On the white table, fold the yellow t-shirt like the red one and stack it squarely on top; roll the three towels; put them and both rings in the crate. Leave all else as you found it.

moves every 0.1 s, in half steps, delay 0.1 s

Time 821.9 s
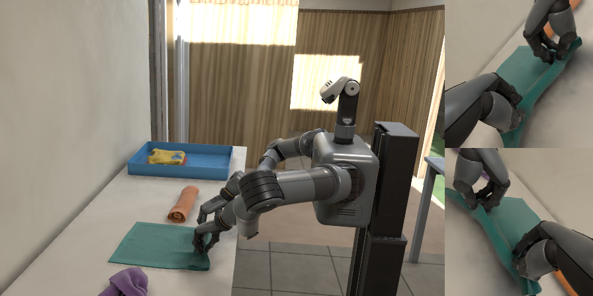C518 R493692585493600500405494470001t518544621i525562625m506561625r487553621e568636671 L491691551493600500589506455000t518455621i525439625m506442624r487447621e526597464

R488490501497502472500 L486490500497502472500i498521491
R488490503497504472500e467472490 L484492502497502472500
R482494504497504472500t503526486 L478494502497504472500m500509496
R476500505497504472500 L470498503497504472500e489464545
R474502505497506472500 L466500504497504472500e487476546
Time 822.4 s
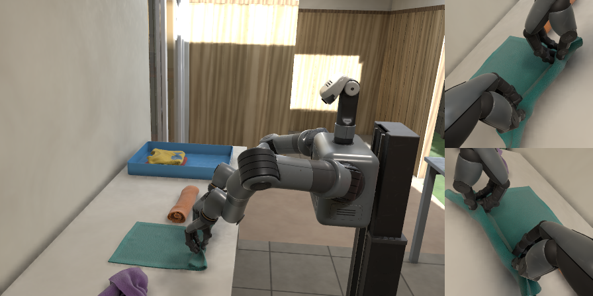C518 R490690586519598498406518472001t518544621i525561625m506560625r487553621e559630668 L487689551519598498586482453000t518455621i525440625m506442624r487447621e524585471

R474502505497506472500m500488495 L466502502495504472500e484492542
R474500503495506472500 L466502502495506472500e484510534
R474502505495506472500 L470504503495506472500
R474510505495506470500i498478491m500488495 L470510503495506470500
R474514505495504468500 L470514503495506468500
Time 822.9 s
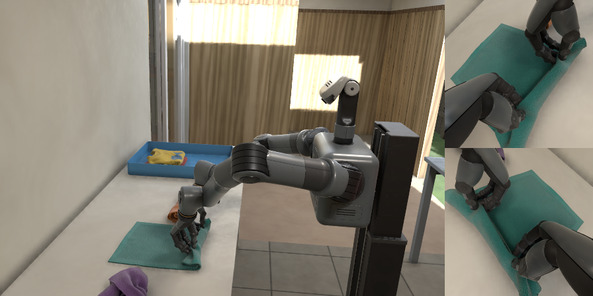C518 R484691587544590492412541476001t518543622i525561625m506560625r487553621e551628662 L479690553543590492576459450000t518456621i525440625m506442624r487447621e520585481

R472518505495504468500 L470518505494506466500
R476518505495506470500 L470516505495506470500
R486510504498504482500i498478491 L482510502498504480500
Rt503528485m500488495r500499500
R502498500500500500500
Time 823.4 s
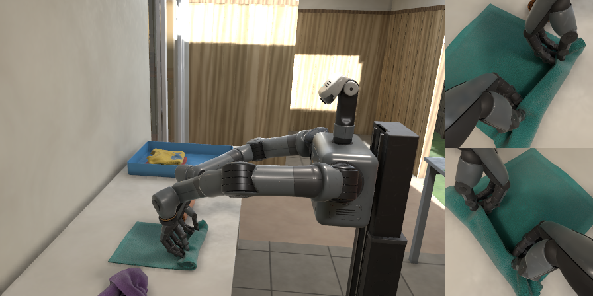C518 R480694587563577487423560477001t518542622i525560625m506559625r487553621e543629652 L473693554563576487562440449000t518456621i525440625m506443624r487447621e515600491

hold
hold
hold
R494500503500498500500 L498502500500498500500
R492498501500494500500 L498500498500494500500
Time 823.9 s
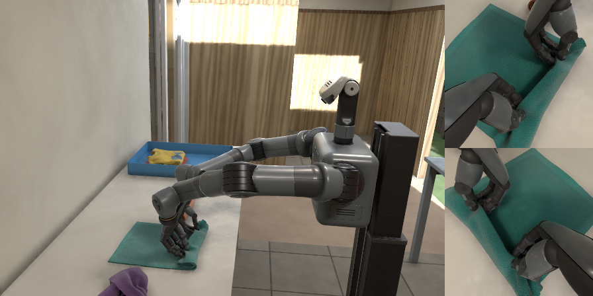C518 R480694587563577487423560477001t518542622i525560625m506559625r487552621e542630651 L473693554563576487562440449000t518456621i525440625m506443624r487447621e515600491

R492498501500492500500 L498500498500494500500
R492500501500494500500 L498500498500494500500
R490500501500494500500t503529485 L498500498498494500500
R490500501500494502500 L496500498498494502500t503476487
R488502503504496514500t502521491i499483494m500491496r500502500 L492502501502496514500t502483492i499516494m500506497r500498500e503480494
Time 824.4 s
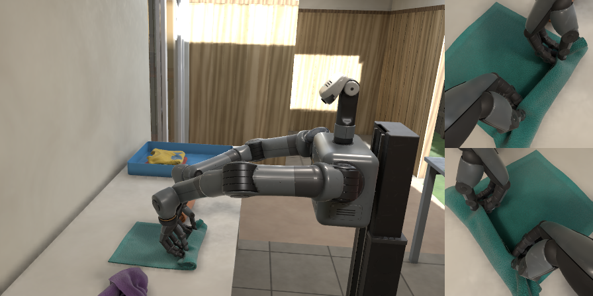C518 R477694587564577491424559473001t518542622i525560625m506559625r487552621e541629649 L472693553564577490565440453000t518456621i525440625m506442624r487447621e515600491

R488502503505498526500t500505498i499492497m500496498r500505500 L490502501505498528500t500499500i499507498m500501500r500495500e506466483
R494500503503500528500t499491501i500500499m500502499r499508499 L494500501505500530500t499511503i500499500m500496501r499492500e506466483
R498500502503502526500t498492501i500498499m500500499r500505500 L498498500503500524500t499512503m500497501
R498502500504500522500t498488501i500503499m500505499r499507500 L498500500502500520500t499515502i500497499m500494500r499494500
R496502500502500518500i500502500m500503500r500504500 L496500500504500518500t499508501i500499500m500498500r500498500
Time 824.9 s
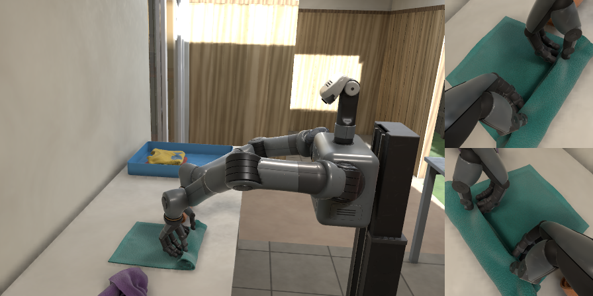C518 R474694588546588494414543474009t517535623i525560625m506560624r486559621e544629653 L470694554546588493576456453010t517465623i525439625m506439625r486439621e516593488

R496502500502500516500t499492500i501505500m500505500r499506500 L496502500504500516500t500506500i500496500m500496500r500495500
R498500500502500514500t500498500i500503500r500503500 L498502500502500516500t500501500m500498500r500497500
R498500500502500518500t501498500i500504500m500504500r500504500 L498500500502500518500t500503500i500496500m500496500r500496500
R498502502502500522500i500503500r500503500e516500518 L498500500502500522500t500501500m500498500
R500502500503500524500t500497500i500504500m500504500r500504500 L500502500502500522500t500503500i500496500m500496500r500496500e506500477
